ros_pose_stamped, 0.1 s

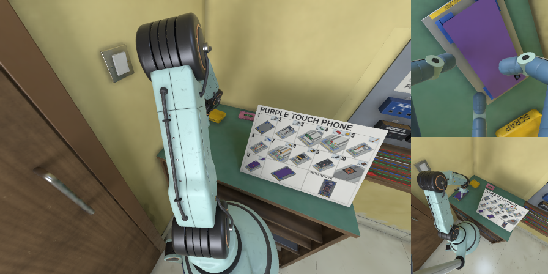R -48 -474 67, 28 -17 -95, -5 -99 16, 53, tips 0 -39 141, 28 16 134, -28 16 134. Base. Head -97 43. Camera -26 128 599, -9 -73 -68, -99 13 0
pose: {position: {x: -0.0477, y: -0.4736, z: 0.0665}, orientation: {x: 0.986, y: -0.015, z: 0.141, w: 0.083}}
gripper: {position: 0.0534}
thumb: {thumb_x: 0.0000, thumb_y: -0.0386, thumb_z: 0.1406}
index: {index_x: 0.0285, index_y: 0.0164, index_z: 0.1341}
middle: {middle_x: -0.0281, middle_y: 0.0164, middle_z: 0.1340}
base: {forward: 0.0000, left: 0.0000, turn_left: 0.000}
head: {pan: -1.698, tilt: 0.749}

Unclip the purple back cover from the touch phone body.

pose: {position: {x: -0.0476, y: -0.4737, z: 0.0606}, orientation: {x: 0.986, y: -0.011, z: 0.145, w: 0.087}}
gripper: {position: 0.0381}
thumb: {thumb_x: 0.0000, thumb_y: -0.0276, thumb_z: 0.1356}
index: {index_x: 0.0205, index_y: 0.0114, index_z: 0.1291}
middle: {middle_x: -0.0211, middle_y: 0.0124, middle_z: 0.1300}
base: {forward: 0.0000, left: 0.0002, turn_left: 0.000}
